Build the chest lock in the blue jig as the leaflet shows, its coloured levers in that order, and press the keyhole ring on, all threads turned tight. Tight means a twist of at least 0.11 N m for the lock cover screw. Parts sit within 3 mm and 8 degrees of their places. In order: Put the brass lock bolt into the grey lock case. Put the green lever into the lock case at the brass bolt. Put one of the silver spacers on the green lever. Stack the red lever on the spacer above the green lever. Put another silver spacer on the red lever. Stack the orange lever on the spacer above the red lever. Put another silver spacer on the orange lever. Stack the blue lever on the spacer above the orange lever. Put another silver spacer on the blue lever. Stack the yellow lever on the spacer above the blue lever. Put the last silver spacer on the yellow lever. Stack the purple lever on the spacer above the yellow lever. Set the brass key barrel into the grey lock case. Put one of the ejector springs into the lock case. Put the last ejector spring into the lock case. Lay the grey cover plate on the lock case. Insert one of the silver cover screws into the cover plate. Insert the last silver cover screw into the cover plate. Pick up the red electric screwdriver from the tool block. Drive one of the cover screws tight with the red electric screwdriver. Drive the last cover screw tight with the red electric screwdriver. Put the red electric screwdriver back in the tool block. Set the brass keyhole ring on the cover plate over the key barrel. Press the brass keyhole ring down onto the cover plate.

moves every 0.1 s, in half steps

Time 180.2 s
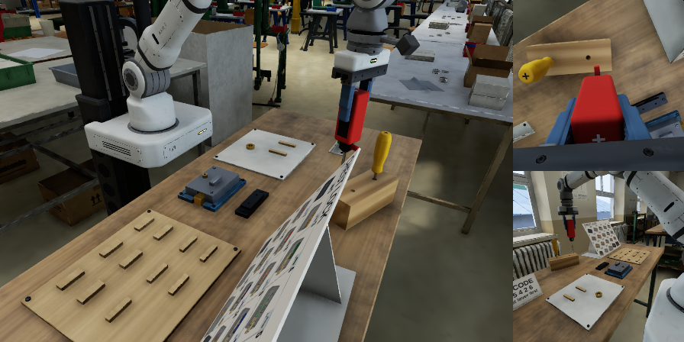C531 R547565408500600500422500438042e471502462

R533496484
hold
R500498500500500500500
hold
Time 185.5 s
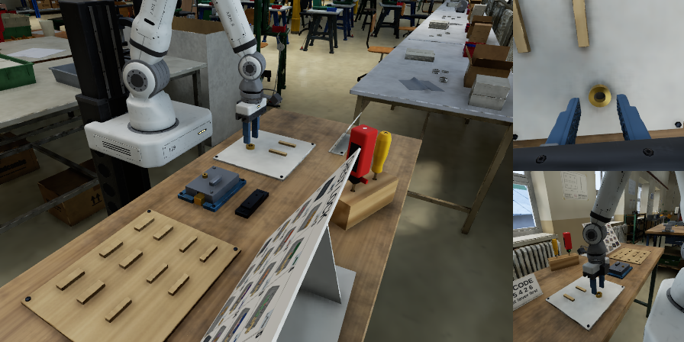C531 R493617489500600500450500413041e447477498

hold
hold
R500512500
R498524499
R498532499
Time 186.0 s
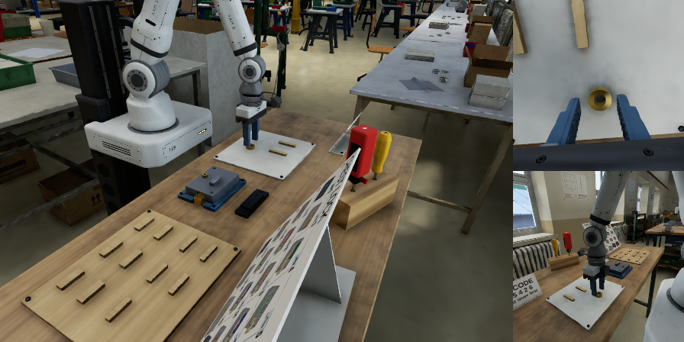C531 R493620489500600500450500413041e449478497

R500528500
R500518500
R500510500
hold
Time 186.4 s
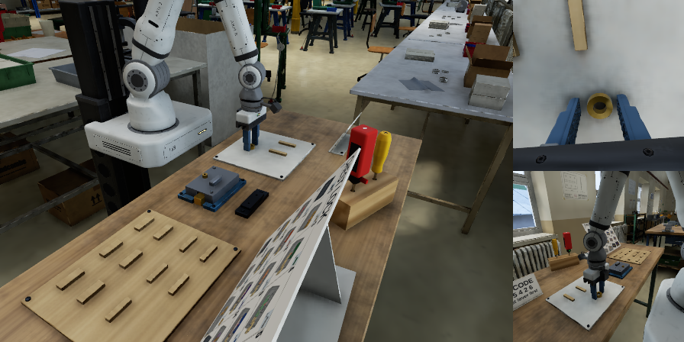C531 R493623489500600500450500413041e454480496

hold
R500500500500500500480
hold
hold
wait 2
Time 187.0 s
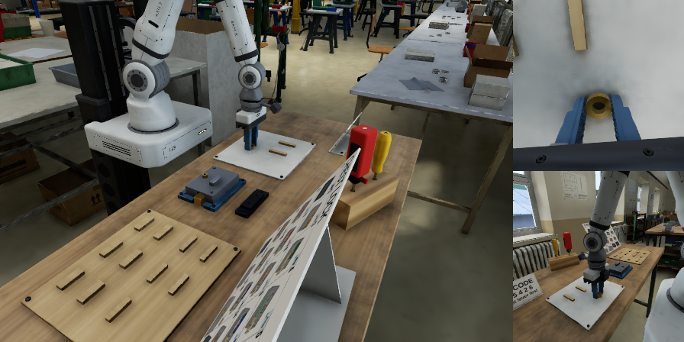C531 R493623489500600500450500413027e454480496

hold
hold
R500498500500500500492
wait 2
R500500500
hold
R498488499
R499468497
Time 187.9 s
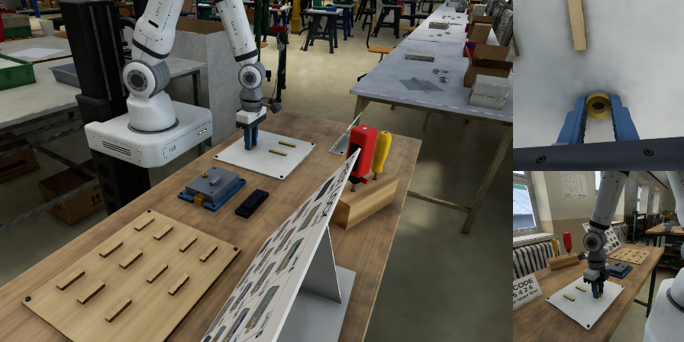C531 R493623489500600500450500413026e453480496

R491446482
R477432454501500504500
R462440424504500508500
R451466400505500510500
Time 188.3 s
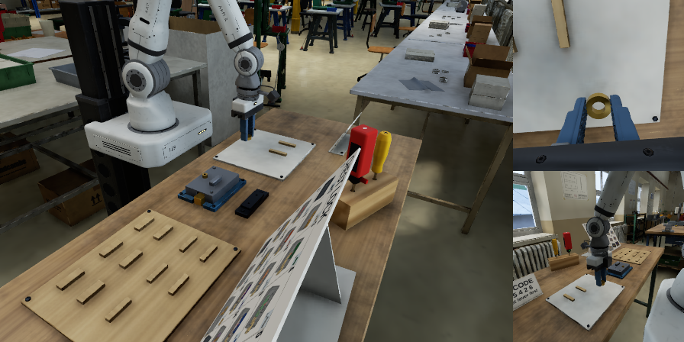C531 R489611481498600502450501413026e440475496

R445490387505500510500
R443500380504500512500
R441500379504500512500
R441500379504500512500
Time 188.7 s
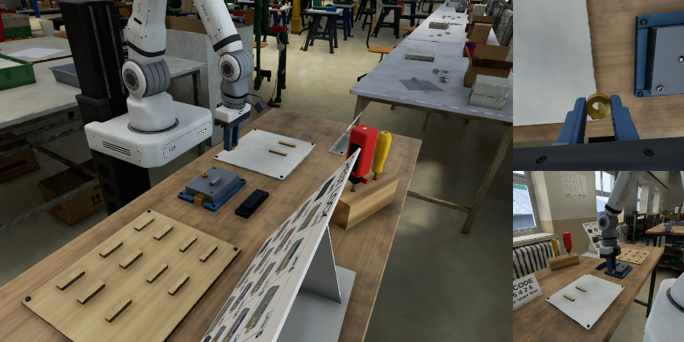C531 R478609458491599507450501413026e438475486

R442500382503500511500
R444502384503500511500
R452508404501500509500
R469522435
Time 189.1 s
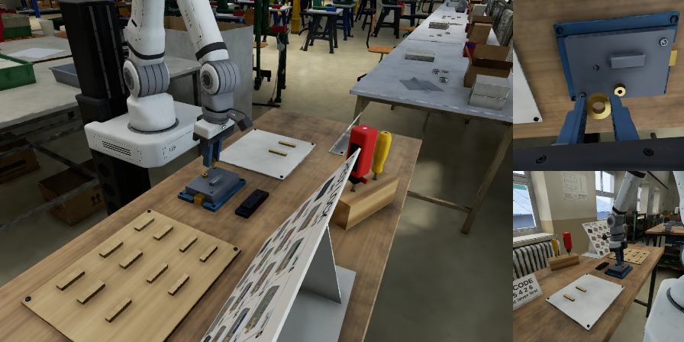C531 R466610436485598510450501413026e437478475

R484526465499498504500
hold
hold
hold
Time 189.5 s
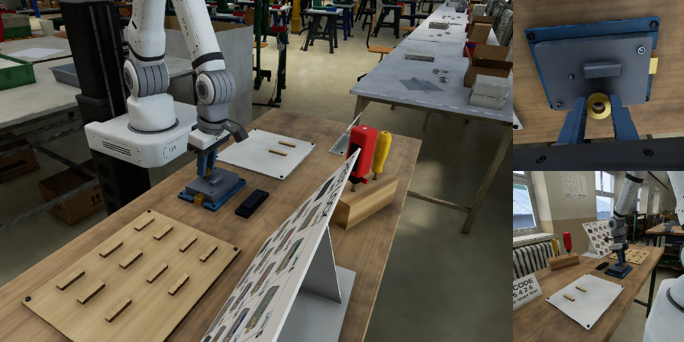C531 R464613432483598509451500413026e439480470

hold
R502506501503502499500
R502508501
R502508501
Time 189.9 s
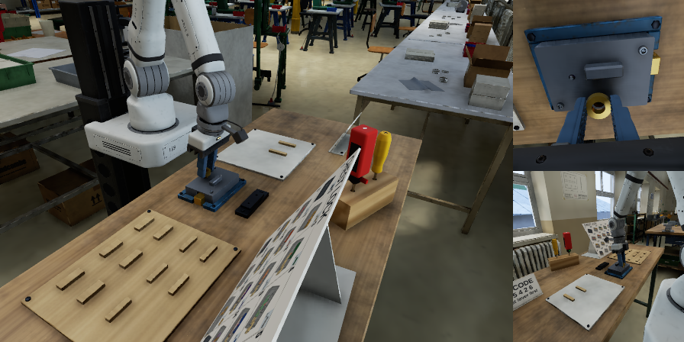C531 R464614432484598510450501413026e439481470

R500504500
hold
R497500501
R497502501
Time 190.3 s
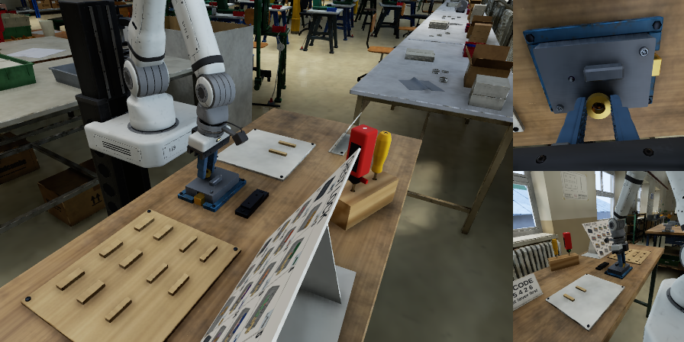C531 R464615432484598510450501413026e440481469

R497502501499500497500
R498504499496500492500
R500504500492500485500
R500504500489500482500
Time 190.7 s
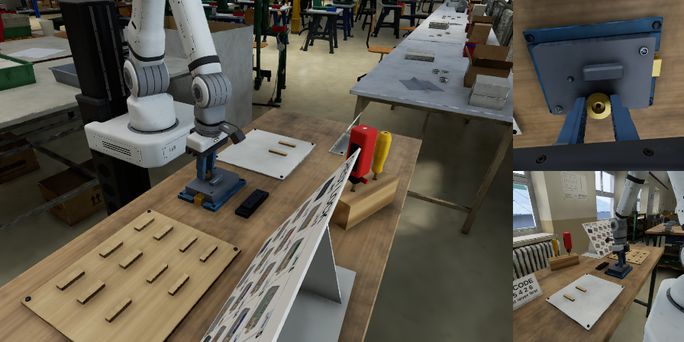C531 R464616432489599508450501413026e438480470

R500504500489500482500
R502502501490500484500
R502502501494500487500
R500500500
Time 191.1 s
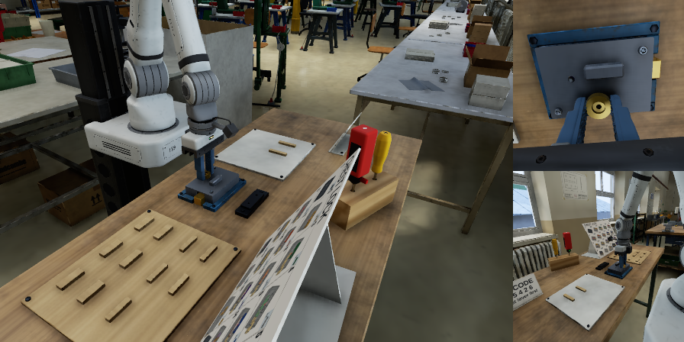C531 R464616432500600501450501413026e435478473

R500500500499500497510
R500500500500500500508
hold
hold
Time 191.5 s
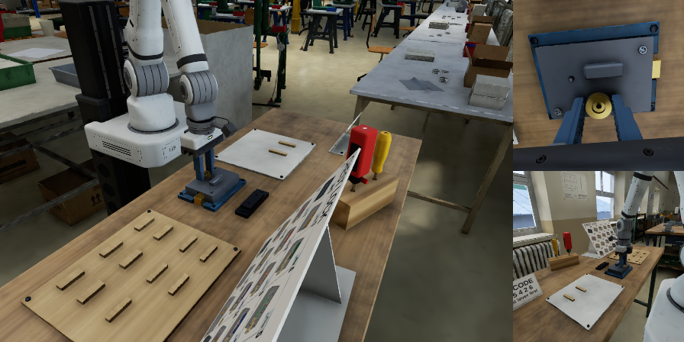C531 R464616432501600500450501414034e434478473

hold
hold
R500490500
R500480500
hold
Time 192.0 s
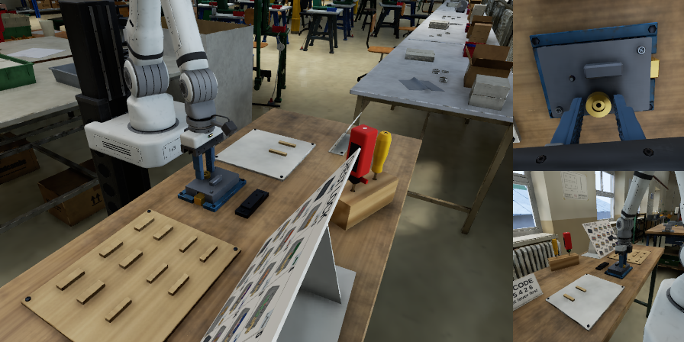C531 R464614432501600500450501414034e433477474

R499492502
hold
R500500500500500500477
R500500500
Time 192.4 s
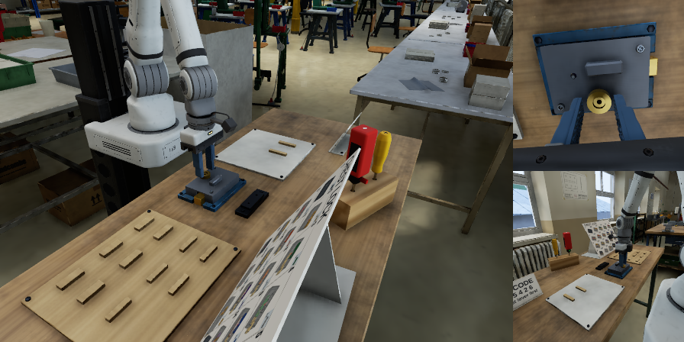C531 R464614432501600500450501414034e433477475

hold
hold
hold
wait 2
R500504500
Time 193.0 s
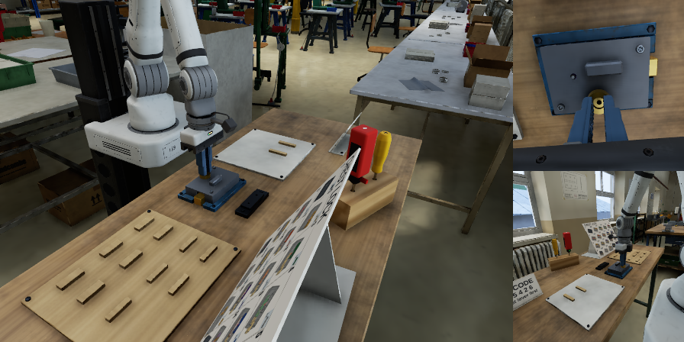C531 R464614432501600500450501414011e433477475

R500506500
R500510500
R500512500
R500516500
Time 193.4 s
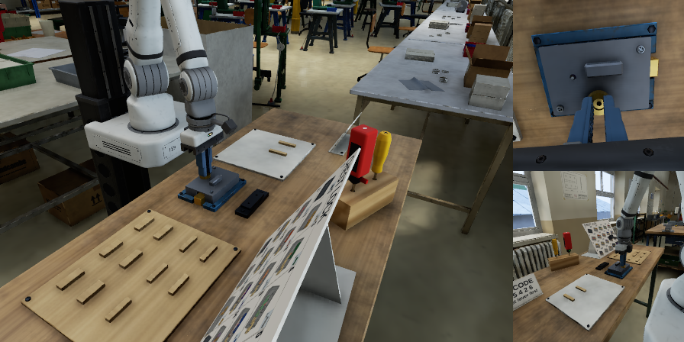C531 R464614432501600500450501414011e434477474

R500522500
R502524501
R502526501
hold
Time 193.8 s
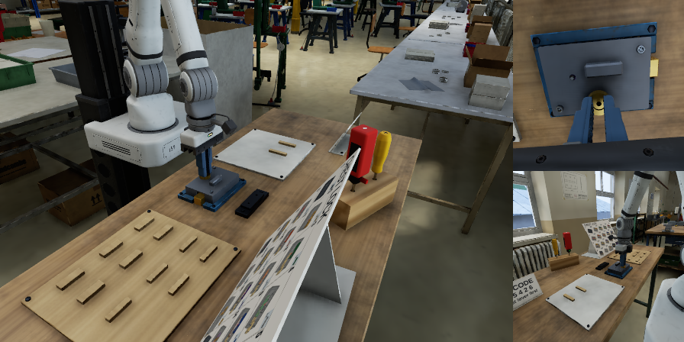C531 R464615432501600500450500414011e434478474

hold
hold
R499508502
R499484502
R497446503500500500500
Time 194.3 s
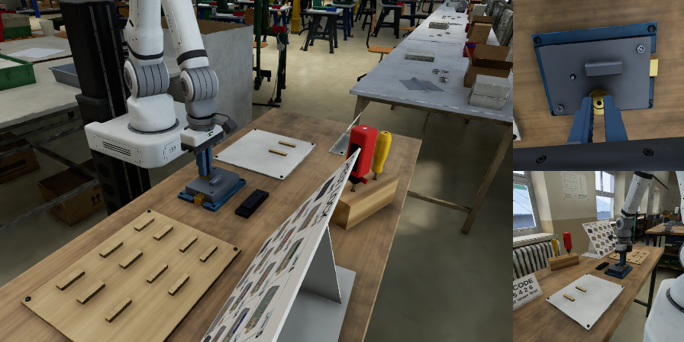C531 R464613432500600501450501414011e433477475

R492410504
R485394508
R480398510500500500540
R480418510500500500540
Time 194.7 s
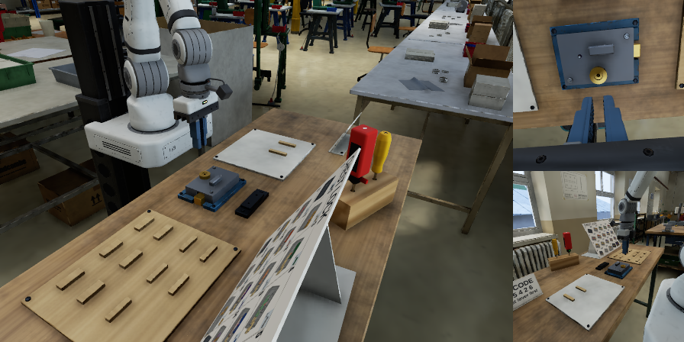C531 R461593434501600500450500413012e422472490

R484442510500500500540
R492470504502500501540
R497490501502500501540
R498500499500500500535
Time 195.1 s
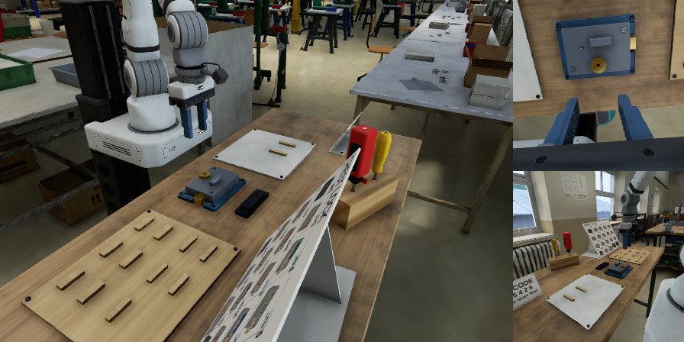C531 R460587435501600501450501413048e417471496

hold
R500500500
hold
hold
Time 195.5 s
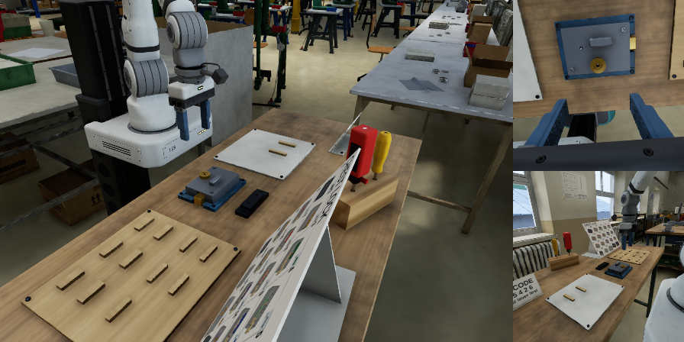C531 R460587435501600500450500413070e417471496

hold
hold
hold
hold
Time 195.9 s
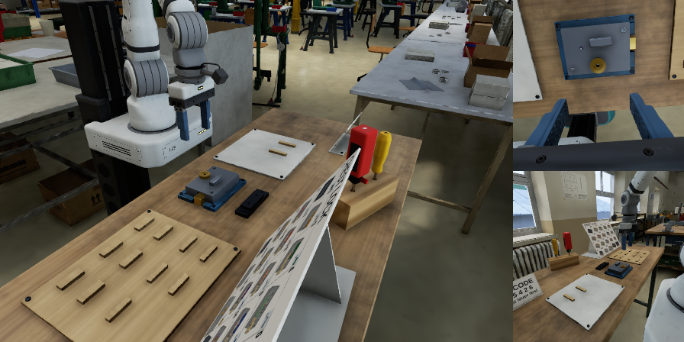C531 R460587435501600500450500413070e417471496

hold
hold
hold
hold
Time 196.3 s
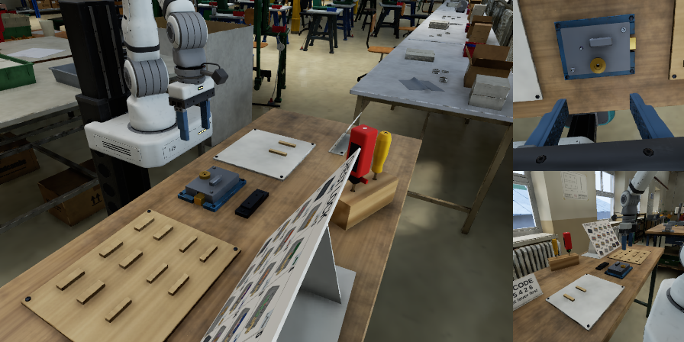C531 R460587435501600500450500413070e417471496

done
